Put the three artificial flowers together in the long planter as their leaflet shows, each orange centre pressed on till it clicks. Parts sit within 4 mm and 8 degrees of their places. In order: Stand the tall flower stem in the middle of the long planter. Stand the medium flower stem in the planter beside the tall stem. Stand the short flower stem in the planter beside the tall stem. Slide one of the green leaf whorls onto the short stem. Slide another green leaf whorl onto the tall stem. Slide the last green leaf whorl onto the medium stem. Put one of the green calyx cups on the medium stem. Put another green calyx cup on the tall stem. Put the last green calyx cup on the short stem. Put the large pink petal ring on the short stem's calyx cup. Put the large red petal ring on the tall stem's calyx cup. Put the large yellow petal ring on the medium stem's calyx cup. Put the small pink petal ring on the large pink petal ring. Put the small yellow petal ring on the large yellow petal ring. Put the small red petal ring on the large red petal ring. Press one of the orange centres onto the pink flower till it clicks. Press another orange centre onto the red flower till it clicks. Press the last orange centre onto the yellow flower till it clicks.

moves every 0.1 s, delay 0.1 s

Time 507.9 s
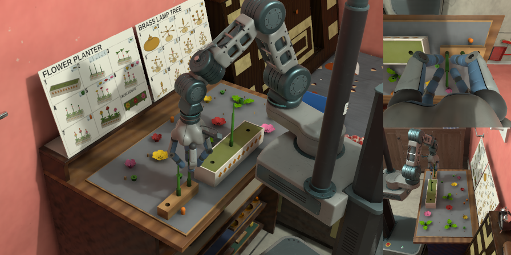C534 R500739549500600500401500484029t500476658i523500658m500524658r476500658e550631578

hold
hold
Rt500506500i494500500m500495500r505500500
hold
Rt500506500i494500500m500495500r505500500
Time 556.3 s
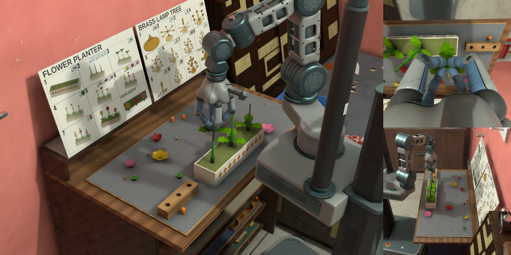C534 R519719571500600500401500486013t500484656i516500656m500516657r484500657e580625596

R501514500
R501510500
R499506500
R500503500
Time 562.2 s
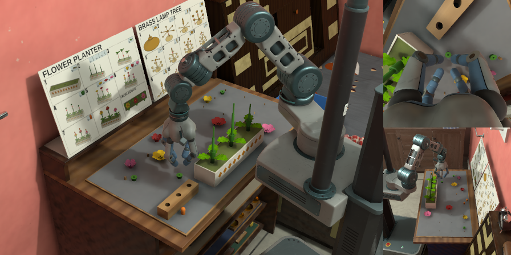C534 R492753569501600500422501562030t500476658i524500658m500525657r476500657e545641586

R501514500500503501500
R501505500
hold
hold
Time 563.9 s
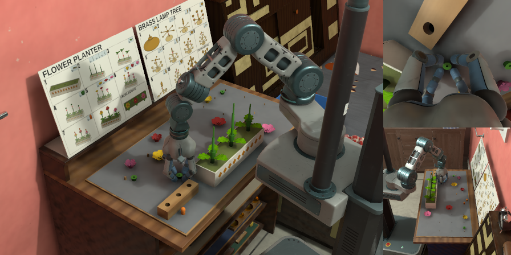C534 R492767569500600500424500565030t500476657i524500657m500525657r476500657e538649584

hold
hold
hold
Rt500506500i495500500m500495500r505500500
Rt500510500
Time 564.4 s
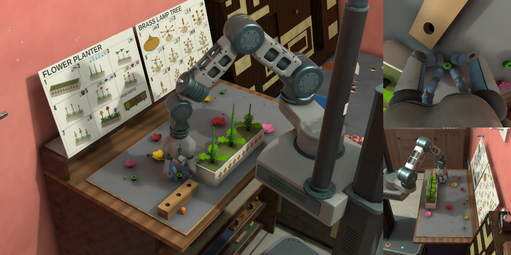C534 R492767569500600500424500565030t500475657i525500658m500525657r476500657e538649584

Rt500505500i495500500m500495500r505500500
Rt500505500i495500500m500495500r505500500
Rt500502500i495500500m500495500r505500500
Rt500502499i498500499m500498499r502500499
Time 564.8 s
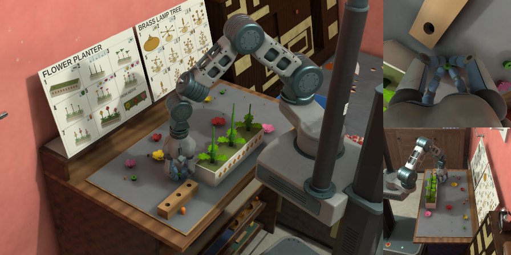C534 R492767569500600500424500565016t500483658i518500658m500519658r482500657e538649584

R500498500i499500499
R500491500
R499482500500499500500
R495470500500494500500
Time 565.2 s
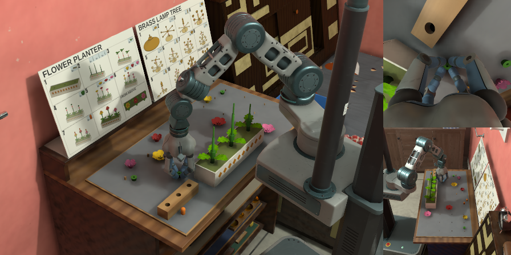C534 R492764569500600500424500565016t500484657i517500657m500518657r482500657e539648584

R491462499500489500500
R488458499500486500500
R489458499500484500500
R499461500500484499500
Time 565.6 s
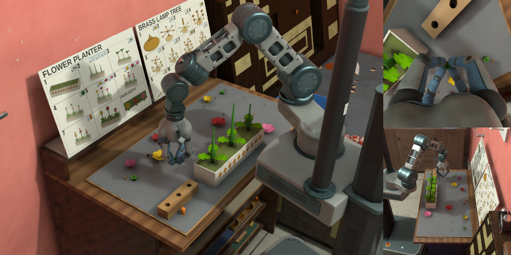C534 R487746568499600500413500549016t500484657i517500657m500518657r482500657e545640586

R511464501500485499500
R521464502500484500500
R525462502500483500500
R527462502501482499500
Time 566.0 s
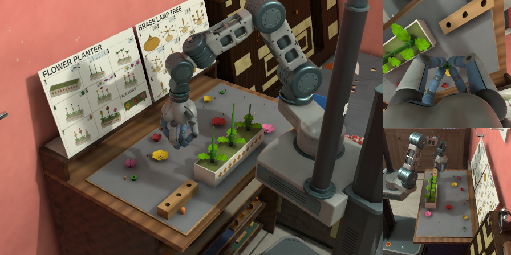C534 R495729569499600499404499527016t500484657i517500657m500518657r482500657e557632590

R527463502501482499500
R528466503500483499500
R530470503500484499500
R533479503500485499500
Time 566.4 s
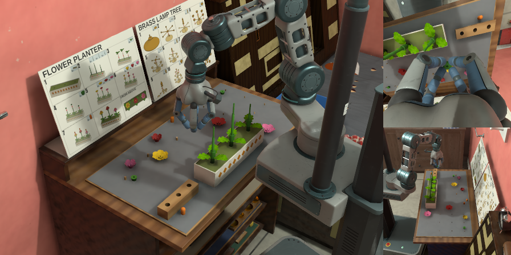C534 R505716570499600500400499504016t500484657i517500657m500518657r482500657e568628593

R535488503500486499500
R528499503500489499500t500501500
R517506502500493499500
R507506500
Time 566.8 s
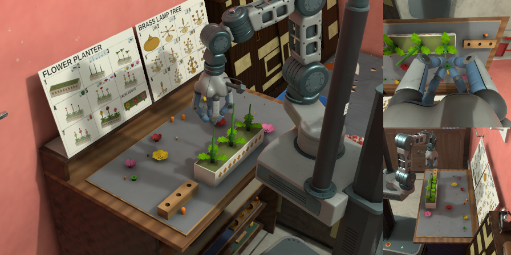C534 R518713571500600500401500485016t500484657i517500657m500518657r482500657e582625597

R502502500
hold
hold
R500503500
R501506500
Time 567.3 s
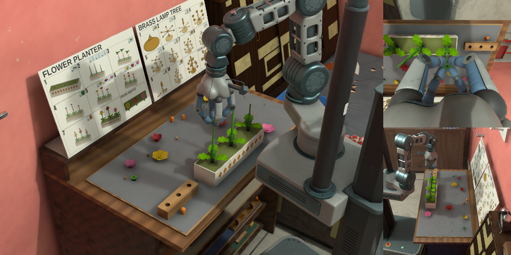C534 R519714571500600500401500484016t500484657i517500657m500518657r482500657e582625597

R501506500
R500505500
R500505500
R500505500
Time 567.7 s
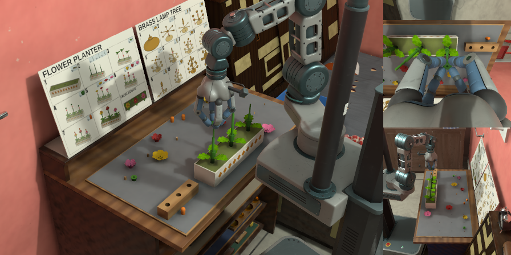C534 R519716571500600500401500484016t500484657i517500657m500518657r482500657e581625596

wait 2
R500500500
hold
R500501500
R500506500
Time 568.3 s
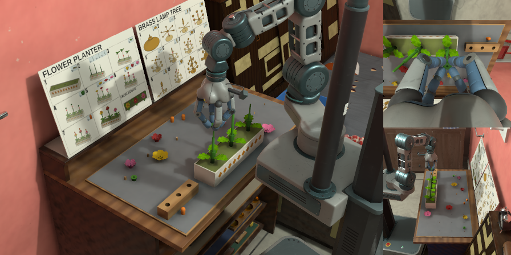C534 R519717571500600500401500484016t500484657i517500657m500518657r482500657e581625596

R500511500
R500514500
R500515500
R500515500
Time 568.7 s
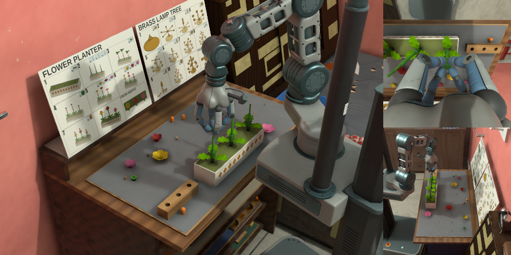C534 R519722571500600500401500484016t500484657i517500657m500518657r482500657e579625596

R500513500
R501508500
hold
Rm500498499
